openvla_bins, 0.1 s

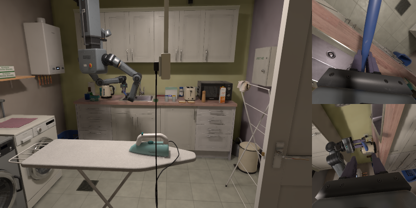R -387 -119 2453, -37 -21 91, 0 97 23, 45. L -466 -168 2650, 0 97 23, -93 9 -36, 18. Base. Camera 1497, 0 -97 -23

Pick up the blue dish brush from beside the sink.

126 128 132 130 128 130 122 128 128 128 128 128 128 32 128 128 128
